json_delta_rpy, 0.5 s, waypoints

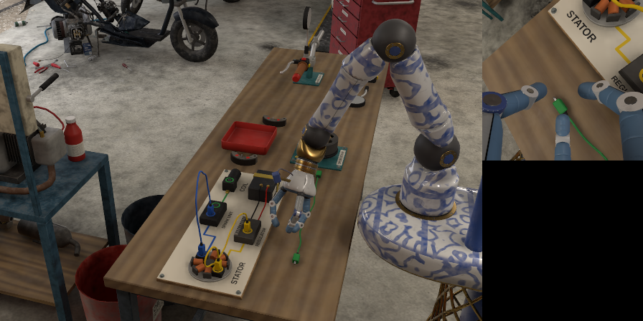R 404 178 948, 15 54 -83, 38 -81 -45, 41, tips 0 -29 147, 25 14 146, -25 14 147. Base. Camera 189 1355 1857, 24 -82 -51, -96 -28 0

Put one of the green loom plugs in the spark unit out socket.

{"arm": {"position": {"x": -31.3, "y": -38.4, "z": -38.3}, "rotation": {"roll": 7.8, "pitch": 20.9, "yaw": -9.8}, "thumb": {"thumb_x": 0.0, "thumb_y": -0.4, "thumb_z": -0.9}, "index": {"index_x": 0.3, "index_y": 0.5, "index_z": 0.2}, "middle": {"middle_x": -0.6, "middle_y": 0.6, "middle_z": -0.7}}}
